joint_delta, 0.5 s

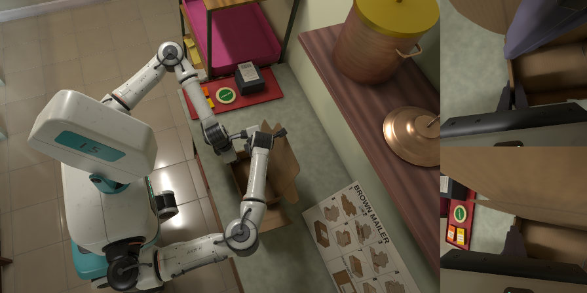R joints 99 5 -98 69 -76 64 -118, 543 102 88, 14 36 -92, 4 -93 -36, 0. L joints 107 30 -116 113 -104 66 -93, 480 109 20, 34 0 -94, 0 -100 0, 8. Torso joints 204. Base. Camera 229 -395 1215, 15 43 -89, 96 -29 2

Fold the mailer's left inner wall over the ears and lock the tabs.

R483500482499490489497500 L500499500498501501499515 T498
